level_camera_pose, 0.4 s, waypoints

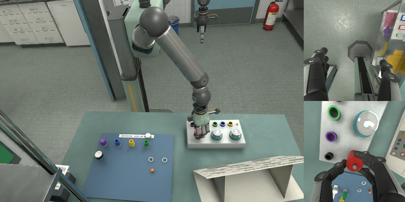R 131 844 597, -1 100 -4, 30 -4 -95, 33, tips 0 -25 144, 23 8 145, 0 25 146, -23 10 146. L 255 710 1288, 0 100 0, -14 0 -99, 126, tips 0 76 145, 23 -74 147, 0 -74 147, -23 -74 147. Base. Camera 945, -9 71 70, 99 12 0
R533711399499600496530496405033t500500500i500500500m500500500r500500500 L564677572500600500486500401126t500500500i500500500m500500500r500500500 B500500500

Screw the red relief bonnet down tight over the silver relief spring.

R533713399499600496530497405018t500514496i500503501m500488496r500490495 L564678572500600500486500401126
